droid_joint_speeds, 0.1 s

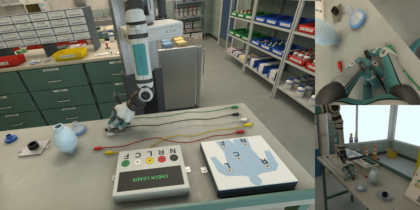R joints 20 70 105 -87 50 -6, 395 -323 865, -24 -73 -64, 20 61 -77, 17, tips 0 30 94, 20 -6 147, -2 -7 128, 7 -11 110, -20 -6 147. Torso joints 877. Base. Camera 1098 -315 1381, -79 27 -54, 38 92 -10

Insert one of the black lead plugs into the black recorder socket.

[0.04, 0.14, -0.15, 0.03, 0.00, -0.03, 0.82, 0.000, 0.000, 0.000, 0.000, 0.000, 0.000, 0.000, 0.000, 0.000, 0.000, 0.000, 0.000, 0.000, 0.000, 0.000, 0.000, 0.000, 0.000, 0.00]
